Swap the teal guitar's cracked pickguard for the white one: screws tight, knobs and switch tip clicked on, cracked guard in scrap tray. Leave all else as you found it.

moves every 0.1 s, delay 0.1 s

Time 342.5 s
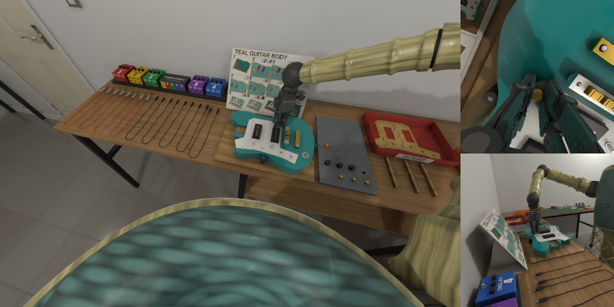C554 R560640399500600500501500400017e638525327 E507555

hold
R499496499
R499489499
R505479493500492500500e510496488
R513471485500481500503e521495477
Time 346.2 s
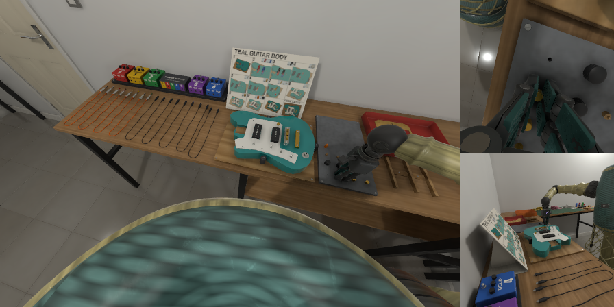C554 R617652334500600500523500597009e688567240 E507555

hold
R499499500
R499493500
R499485500
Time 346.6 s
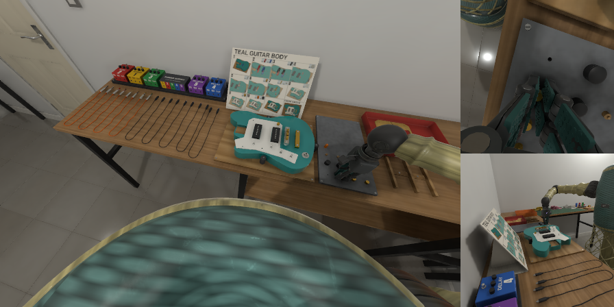C554 R617652334500600500523500597008e688567240 E507555

R498471501500499500500
R495460503500497500500
R488457509499490500500
R479461517499481500500
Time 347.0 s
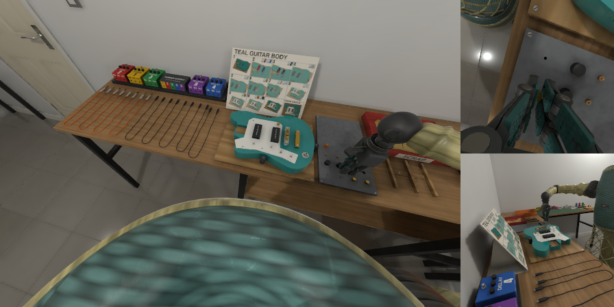C554 R616638335499600500519500598008e688567238 E507555

R468473527500472500500e491461548
R460484533500465500500e486458560
R455493537500460500500e480459567
R453498539500457501500e475464568
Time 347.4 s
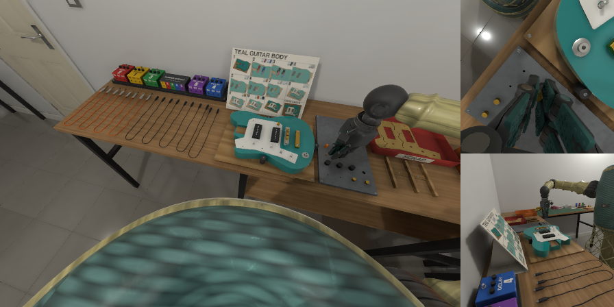C554 R601627347500600499473501596008e684550258 E507555

R452501540501457501500e471471566
R451500540501457501500e469478564
R451500540501457501500e466484561
R451500540501457501500e464489558
